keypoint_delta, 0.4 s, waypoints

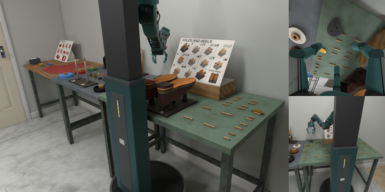R 89 384 1814, -7 99 -10, 58 -3 -81, 90, tips 0 -53 153, 46 27 152, -46 27 152. Base. Camera 553, -2 35 94, 100 6 0

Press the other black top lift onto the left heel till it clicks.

R503516511499500500498501499i500500500m500500500 B500500500
